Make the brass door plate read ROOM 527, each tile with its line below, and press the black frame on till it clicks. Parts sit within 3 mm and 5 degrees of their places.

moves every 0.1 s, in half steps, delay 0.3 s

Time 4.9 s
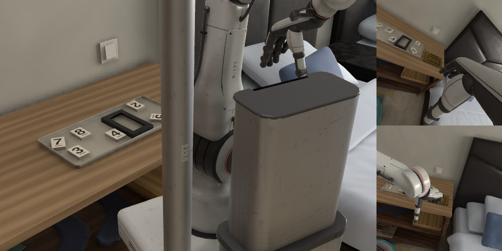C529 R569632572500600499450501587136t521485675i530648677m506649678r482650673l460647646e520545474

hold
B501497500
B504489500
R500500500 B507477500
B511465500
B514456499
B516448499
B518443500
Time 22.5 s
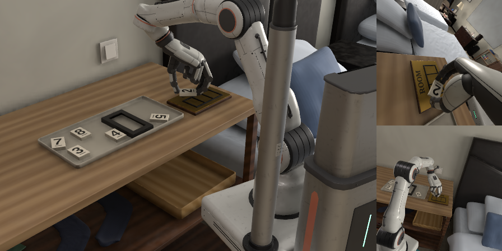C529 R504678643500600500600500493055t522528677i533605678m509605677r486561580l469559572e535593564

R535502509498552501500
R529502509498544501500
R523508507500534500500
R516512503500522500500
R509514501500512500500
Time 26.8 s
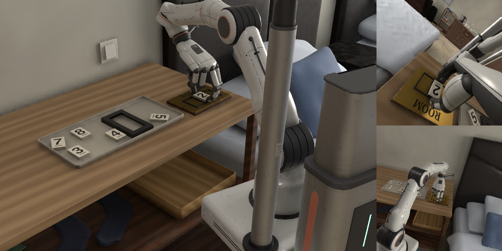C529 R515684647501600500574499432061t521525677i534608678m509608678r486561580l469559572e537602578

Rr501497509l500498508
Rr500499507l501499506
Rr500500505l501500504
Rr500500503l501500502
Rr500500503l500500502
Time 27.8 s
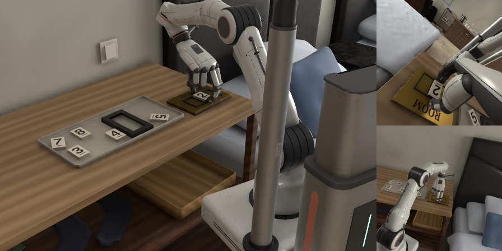C529 R515683647501600500574500432065t521523677i534610678m509610678r486557593l469556584e537601578

R445468443503472503500
R430492431503466503500
R424504426503464503500
R424504425501462504500
R426504424499462504500
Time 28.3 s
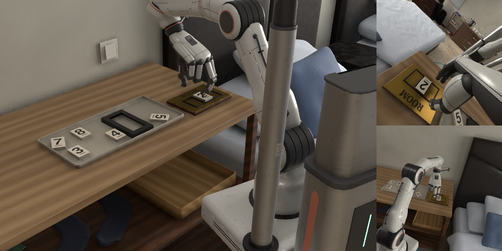C529 R504674636496600503585505448067t521522677i534610678m509611678r486557594l470555584e536593566

R429504427500464506500
R435506433500468506500
R445508443500472506500
R462514462499480504500
R480518479499488503500
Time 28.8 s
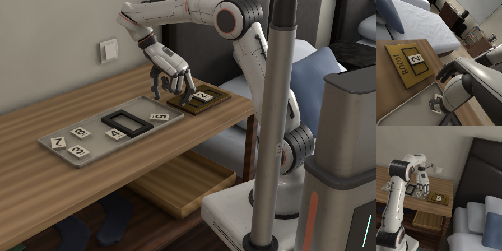C529 R485676618492600502597508477067t521522677i534610678m509611678r486557594l470555584e533589555

R493518492
R501514497
hold
hold
hold
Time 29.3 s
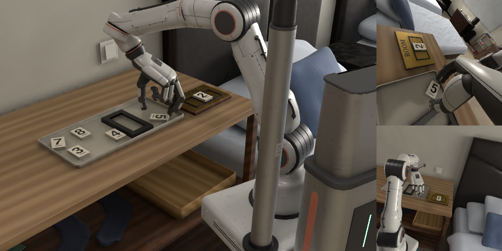C529 R477681611490600501599510491067t521522677i534610678m509611678r486557594l470555584e531589550

hold
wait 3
R501506502
R499514503
R499516503
R500512500
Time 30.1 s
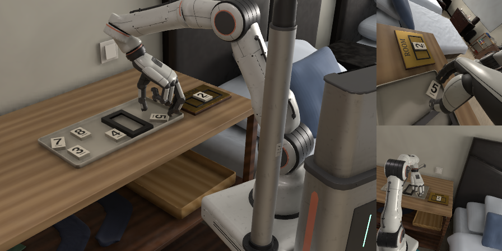C529 R477681611490600501599510490067t521522677i534610678m509611678r486557594l470555584e531589551

R496506499
R489502499
R483500499
R478500499
R481500500501500502500
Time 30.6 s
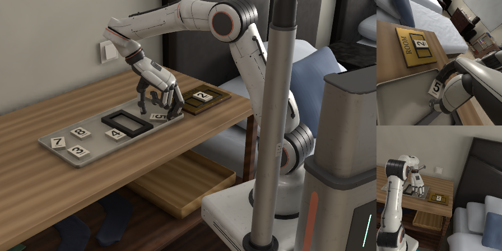C529 R476684612490600501599510490067t521522677i534611678m509610678r486557594l470555584e530590551

R489498499
R498492501499500498500
R505488502499500492500
R510492505498500488500
R512500504497500486500
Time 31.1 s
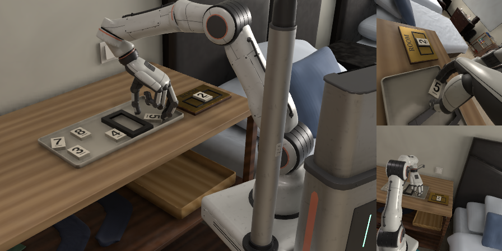C529 R471684612491600501599510490067t521522677i534611678m509611678r486557594l470555584e526592553

R511502502499500490500
hold
hold
hold
hold
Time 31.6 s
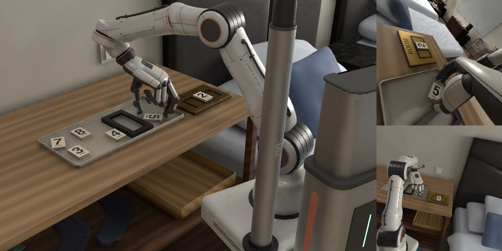C529 R474684613500600499599500490067t521522677i534611678m509611678r486557594l470555584e523595555

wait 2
R502498499
R499500496500498500500
R498504494500496500500
R499506496
R502506499
R502508499
R504508499
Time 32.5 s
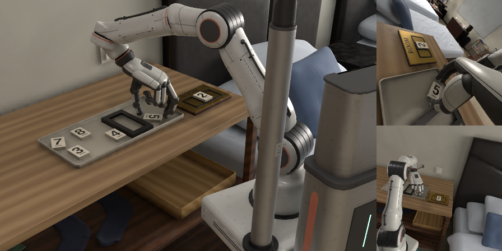C529 R473685612500600500600500492067t521522677i534611678m509611678r486557594l470555584e522595555

R504508499
R502506499
R502508499
R502498499
hold
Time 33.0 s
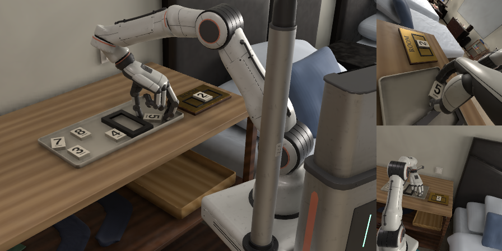C529 R473687612500600500600500492067t521522677i534611678m509611678r486557594l470555584e522596555

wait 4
R504502499
R504506499t500503500i500497500m500497500
Rt500509500i500492500m500492500
R502506499500500500500t500502500i500499500m500499500
Rt501506499i500497499m500499499r500500499l500500499
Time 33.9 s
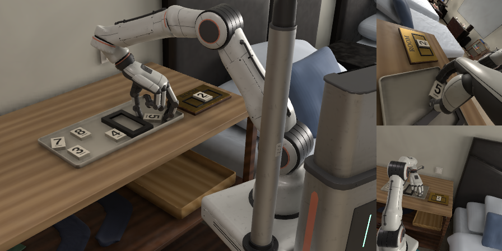C529 R473687612500600500600500492067t521522677i534611678m509611678r486557594l470555584e522596555

Rt501510499i500496500m500497499r500500496l501500496
Rt501512499i500494500m500495499r500500496
R504502499r500500496l501501496
R502488499i499494499m500495499r500500496l501501496
R503470501500498500500m500494499r500500496
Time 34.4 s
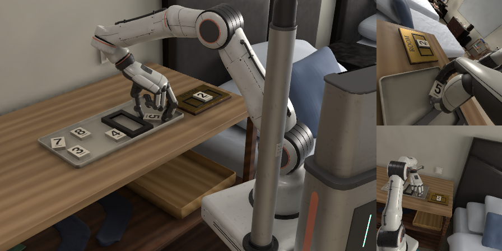C529 R473687612500600500600500491056t521528677i534606678m509606677r486557590l470555581e522595555

R508448504500488500500t501509498r500501496l500501497
R515442507500474500500t501510498m500495499r499501496l500501497
R522462514500458500500
R525486519500448500500r499501497l500501497
R528496520500444500500
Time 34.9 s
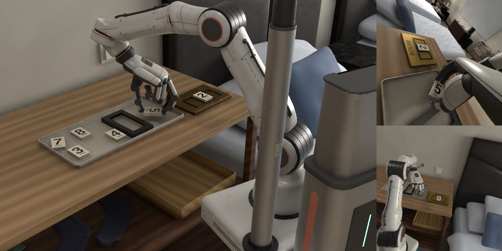C529 R474678613500600500600500501055t521528676i533605678m509604677r486557584l470557576e525592552

R530498519501442502500
R530498519501442502500r500502498l500501499
R530498519503442501500
R528498520503442501500
R528498520501444502500r499502499
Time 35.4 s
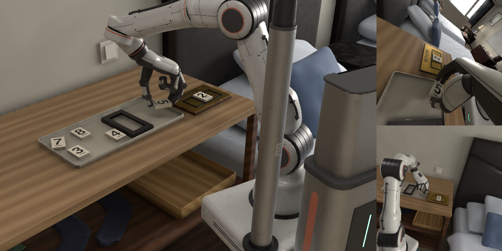C529 R480677618500600499589500547055t521528676i533605678m509604677r486558581l469558573e535586545

R530498519501444502500
R530498519503442501500
R530498519503442501500
R529498522503442503500
R529498522503442503500
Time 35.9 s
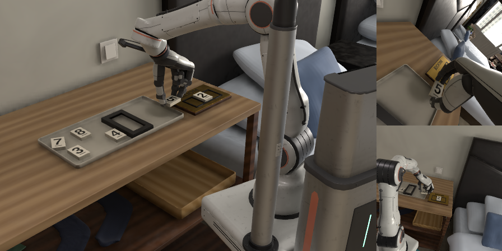C529 R488677624501600499546501589055t521528676i533605678m509604677r485561579l469559572e554579534

R529498522501444504500
R528498520501446504500
R528496520501448504500t500510498
R525496517503454501500
R520496516503462501500
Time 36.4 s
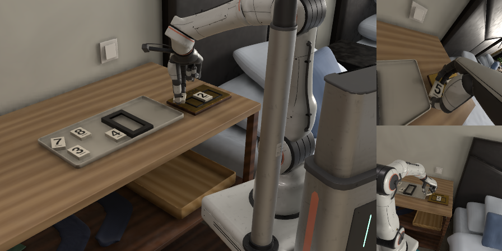C529 R495677629501600499499501600055t521528676i533605678m509604677r485561579l469559572e564577527

R518498515501466504500
R518498515501466504500
R518498515501466502500
R518498515501468502500
R520498514501468502500
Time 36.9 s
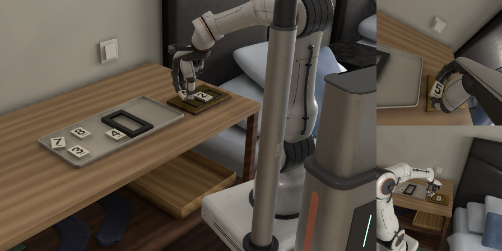C529 R500677634500600499457501590055t521528676i533605678m509604677r485561579l469559572e567577523

R520502514500466500500
R517506513500466500500
R512510511501476502500
R508512506501486502500
R504514501
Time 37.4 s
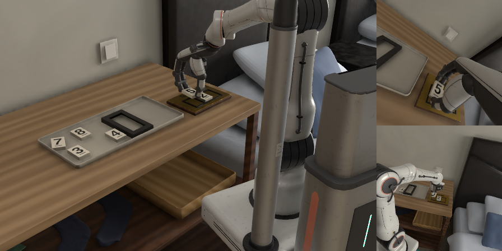C529 R505677638501600500431501572055t521528676i533605678m509604677r485561579l469559572e565577528

R502512499500498500500
R501508497
R502502499
hold
hold
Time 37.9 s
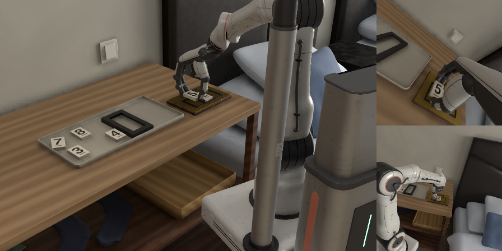C529 R506681638500600500426500567055t521528676i533605678m509604677r485561579l469559572e565577530

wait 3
R507498496
R513498494
R516498492
R515498493
hold
hold
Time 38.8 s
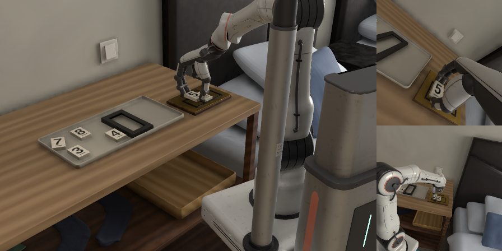C529 R507681638500600500426500567055t521528676i533605678m509604677r485561579l469559572e565577529

hold
hold
hold
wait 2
R506502500498498511500
R513504500494498521500
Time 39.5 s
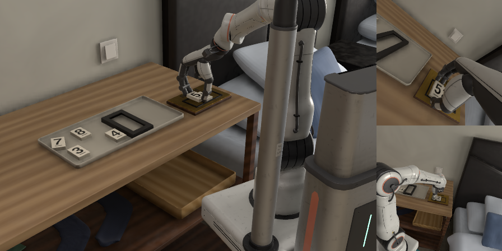C529 R509681637500600500426500567055t521528676i533605678m509604677r485561579l469559572e565577528

R513508502496498520500
R507510502498500513500
R503510501498500507500
R502510499
R503506497
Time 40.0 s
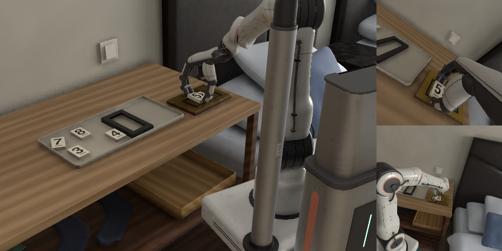C529 R510682637488599497425493566055t521528676i533605678m509604677r485561579l469559572e565577530

hold
R505500496
R503502497497500499500
R501502497494500496500
R498502501494500494500
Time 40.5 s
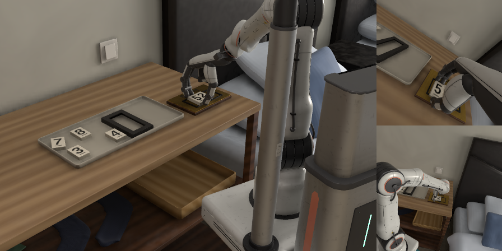C529 R510684637486599497425492566055t521528676i533605678m509605678r485561579l469559572e565578531

R497500503496500493500t499509500i501496500
R497502503496500493500
R501502502
R503502503
hold
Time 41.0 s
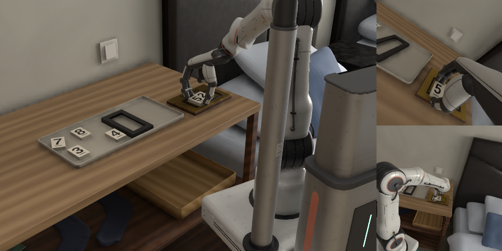C529 R510684637491599492425498566055t521528677i534604678m509605678r485561579l469559572e565578533

R503502503503500497500
R502504499508500493500
R499504498510500492500
R499506498509498490500
R499506498510498492500t499508498i499498499m500496499
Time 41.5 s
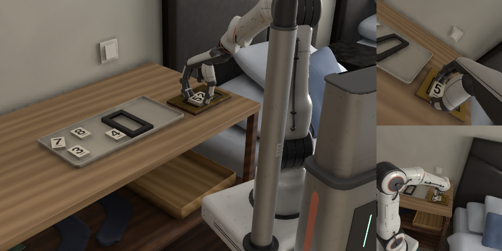C529 R510684637493600493425500567055t522528677i535604678m509604677r485561579l469559572e564578534

R499506498507500496500t500503500i500499500m500499500
Rt500499500i500501500m500501500
Rm500502500
Rt500499500i500502500m500502500
Rt500498500i500502500m500503500
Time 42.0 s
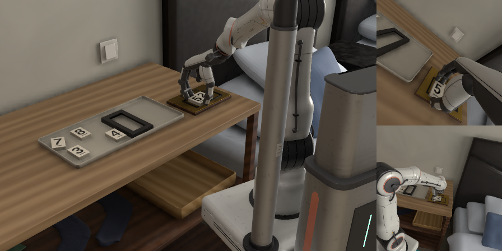C529 R510684637499600500425499567056t522527677i534605678m509604678r485561579l469559572e565577530

Rt500495500i500505500m500507501r500499502l500499502
Rt500496500i500506500m500508501
Rt500499499i499506500m500508501r500497508l501497507
Ri499506500r500498506l501499504
Ri499503501m500504501l501498507
Rr500500503l501499506
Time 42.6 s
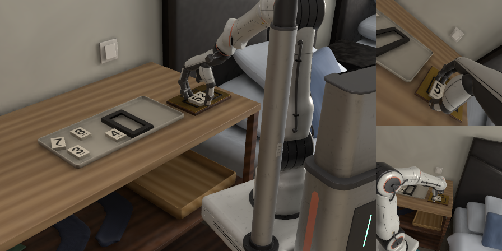C529 R510685637499600500425499566065t522522677i534607678m509609677r485560581l468558574e565577530

Ri500499500l501498504
Ri500497499r500500503l501500502
Rm500502501r500500503l501500501
Rr500500503
R504500501499500498500r500500503
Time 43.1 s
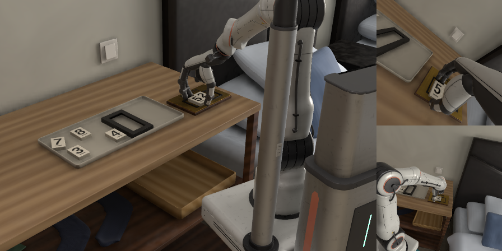C529 R510685637499600500425499566068t522523676i533612678m509613677r486558589l469555583e565577529

R504498501t499502501i500498501m500499501
R504498501t499507500i500492500m500492500
Rt500511500i500489500m500488500
Rt500504500i500495500m500488500
Rt500498500i500501500m500499500
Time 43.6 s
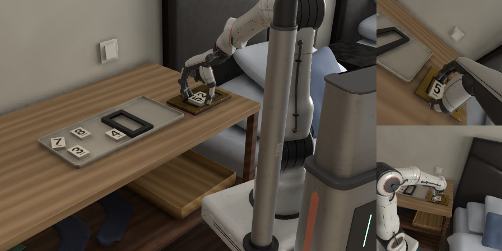C529 R510684637500600501425499566066t521524677i533609678m509613678r486557594l470555584e565577529

Rt501504499i500499499m500500499r500500499
Rt501509498i500497499m500499498r500500496l500501497
Rt501512498i500495499m500496498l501501496
Rt501510499r500500496
Ri499494499r500500496l501501496
Rr500501496
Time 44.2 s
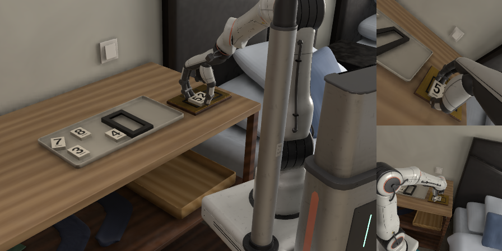C529 R511684637500600500425500566056t521527676i534605678m509605678r486558592l470555583e565577529

Rr500501496l501501497
Rt500509499r500501496l500501497
R500500500501500497500
R499500498506502494500i500495500m499496500r500501496l500501497
R497500499511502490500
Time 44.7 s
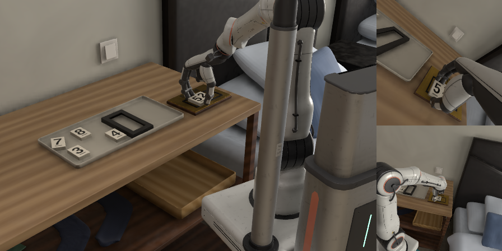C529 R511684637500600500425500566055t521528677i533605678m509605677r486558585l470557577e565577529

R497500499
R497502499m500496499r499502498l500501499
hold
R499502498497500503500
R502504499494500506500
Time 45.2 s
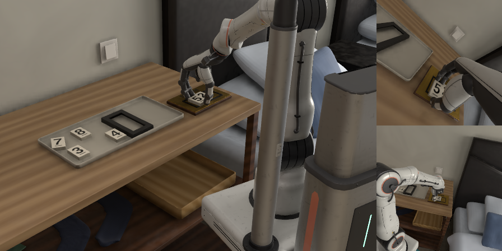C529 R510684637505600505426500567055t521528677i534604678m509604678r486559581l469559573e566577527

R505504502490500508500
R505504502489500510500
R503506503491500510500t501507499i499496499m500497499
Rt500503500i500499500m500499500
Rt499500500i500501500m500501501
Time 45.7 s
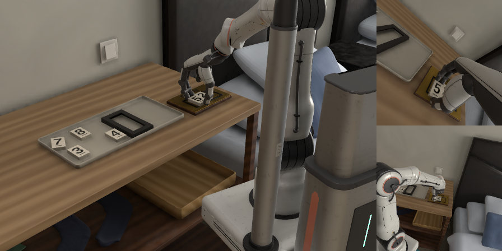C529 R510684637501600500426500567055t520528677i534604678m509604678r485561580l469560573e565577530

Rt500499500i500502500m500502501
Rt500499500i500502500m500503501
R501504497t500498500i500503500m500504501
Rt500496500i500504500m500506501
Rm500507501
Rt500499500m500508501
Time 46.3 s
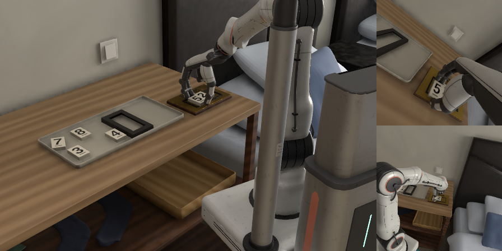C529 R510684638497600498426499567060t521525677i534607678m509605677r485561580l469560573e565578531

hold
Rm500506501
Rr501500500l499500500
Rm500505502
hold
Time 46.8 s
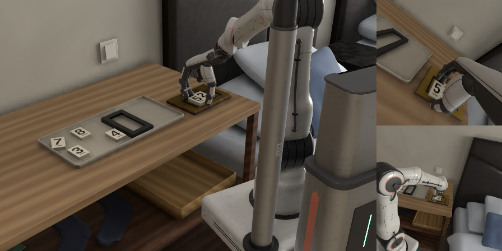C529 R511684638497600498426499567066t520522677i534610678m509610677r485561580l469560573e565578531

hold
R499502498501502497500r499500500l501500500
R498500501504502494500t501503500i500497500m500500501r499497514l503496512
Rt501509500i500492500m500492500
Rt501501500i500499500m500499500l501498509
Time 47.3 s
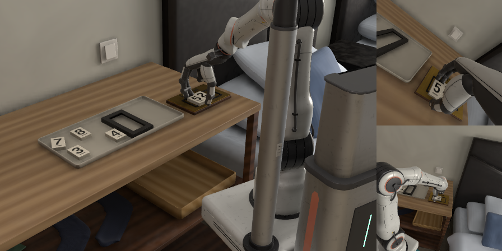C529 R511684638498600499426499568067t520522677i534610678m509611678r486560580l468560573e565577530

Rt500505499i500499500m500497499r500500501l500500501
Rt501508499i499497499m500498499r500500496l500500496
Rt501510498i499494499m500495499l501501496
Rt501508499r500500496l501501496
Rt501508499i500494499m500495499r500501496l501501496
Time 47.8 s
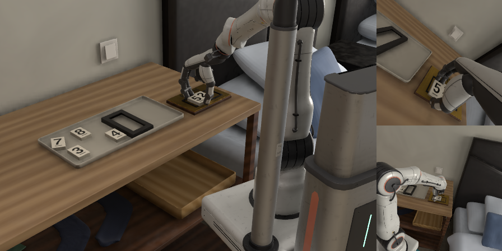C529 R510684638500600500426500568057t521528676i534607678m509607677r486557592l470556583e565577530

Rr500501496
Rt500509499r500501496l500501497
Rm499497500r500501496l500501497
R502498499497500499500
R501498502490500497500t501509499r500501496l500501497
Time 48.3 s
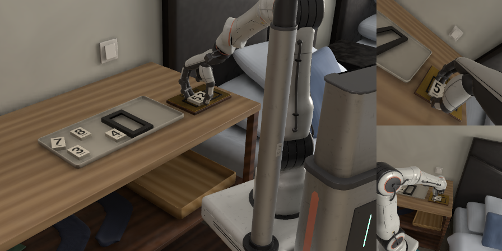C529 R510684638500600500426500568056t521528676i534606678m509606677r486558585l470557577e565577530

R500498506485500494500
R500500506487500494500
R499502503r499502499l500501499
R500504500500500500500
R500504500
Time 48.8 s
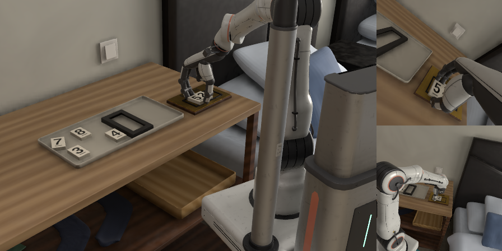C529 R510684639503600492427507568056t521528677i534605678m509605677r486559580l469559573e564578534

R502504499503500503500
R503506497504502507500
R505506496507502508500
R505506496506500506500
R503504497
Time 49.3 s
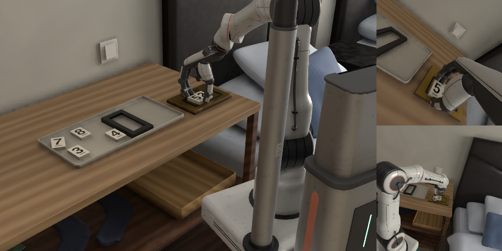C529 R510684639501600494427505568055t521528677i534605678m509604677r485561580l469560572e564578534

Rt500508499i499497500m500498500
R501502497497500499500t500502500i500499500m500499500
Rt500499500i500501500m500501500
Rt500499500m500501500
Rt500498500i500502500m500502500
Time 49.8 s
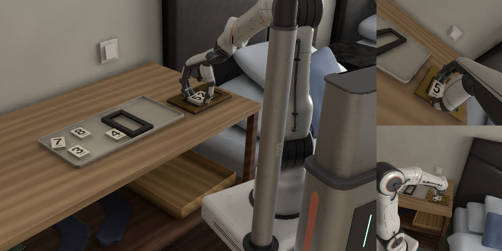C529 R510684639498600498427500568056t521528677i534606678m509605677r485561580l469560572e565578532

Rt500498500i500502500m500503500
Rt500497500i500503500m500504501
Ri500501500m500505501
hold
Rm500505501
Rr501500500l499500500
Rm500504501
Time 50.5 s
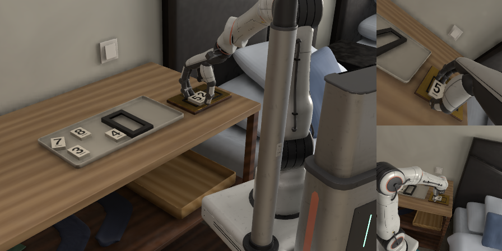C529 R511684639498600497427500568063t521524677i534609678m509607677r485561580l469560572e565578532

hold
Rr499500500l501500500
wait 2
R497500499501500497500
R495498498505502496500t500503500i500498500m501501502r500496514l502496513
R494498496t500508500i500493500m500494501
Rt500505500i500496500m500488500
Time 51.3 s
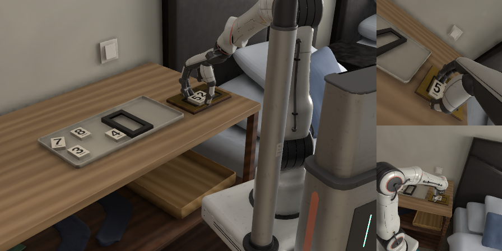C529 R511684639498600497427500568065t521523677i534609678m508610677r486561580l468560572e565578532

Rt500500499i500501500m500494499
Rt500502500i500499500m500500499
Rt501508499i499497500m500500499r500501499l501500498
Rt501511499i499495500m500497500r500500496l501500496
Rt501511498m500495499r500500496
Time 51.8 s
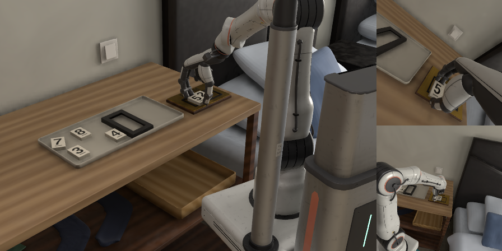C529 R510684638500600500427500569058t521526677i534605678m509604678r486557593l470556585e565577530

R500498500i500494499r500500496l501501496
R496494501m500494499r500500496l501501496
R489488504t500510499r500501496
R483488506m500495499r500501496l500501497
R479492507r500501496l500501497
